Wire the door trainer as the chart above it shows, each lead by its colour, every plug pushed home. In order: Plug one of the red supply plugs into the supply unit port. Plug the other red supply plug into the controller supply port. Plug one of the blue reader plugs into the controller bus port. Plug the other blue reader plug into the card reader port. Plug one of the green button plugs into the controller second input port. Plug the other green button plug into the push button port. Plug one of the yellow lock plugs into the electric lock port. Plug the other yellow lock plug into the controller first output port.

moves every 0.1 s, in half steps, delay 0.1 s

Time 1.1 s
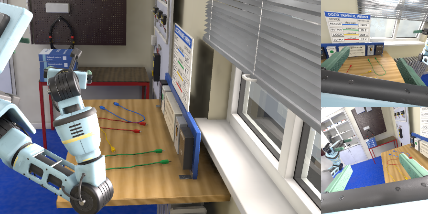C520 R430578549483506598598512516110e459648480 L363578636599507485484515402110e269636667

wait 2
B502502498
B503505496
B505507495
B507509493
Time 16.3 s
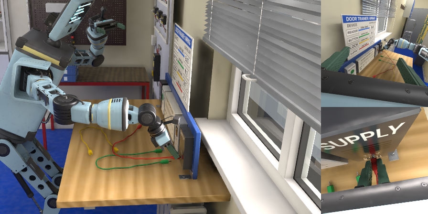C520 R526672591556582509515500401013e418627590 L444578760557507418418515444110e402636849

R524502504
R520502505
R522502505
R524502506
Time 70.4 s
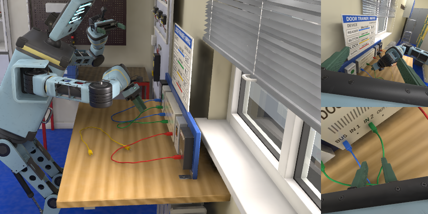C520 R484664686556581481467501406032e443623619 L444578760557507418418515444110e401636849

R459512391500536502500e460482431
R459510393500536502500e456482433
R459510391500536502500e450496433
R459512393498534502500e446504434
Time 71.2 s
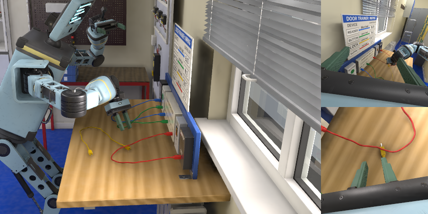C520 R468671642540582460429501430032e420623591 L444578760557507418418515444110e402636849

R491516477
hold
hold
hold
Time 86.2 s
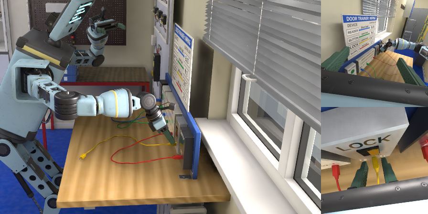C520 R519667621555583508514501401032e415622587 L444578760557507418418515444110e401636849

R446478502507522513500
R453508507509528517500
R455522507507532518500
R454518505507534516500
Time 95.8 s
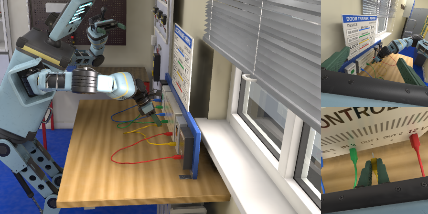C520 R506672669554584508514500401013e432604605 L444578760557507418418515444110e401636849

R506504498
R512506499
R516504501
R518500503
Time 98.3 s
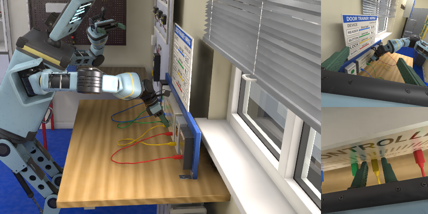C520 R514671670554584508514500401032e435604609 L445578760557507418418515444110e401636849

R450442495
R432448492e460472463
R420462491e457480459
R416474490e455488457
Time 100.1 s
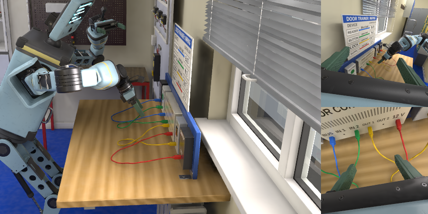C520 R485656666554584508514500401090e419599594 L444578760557507418418515444110e401636849

done
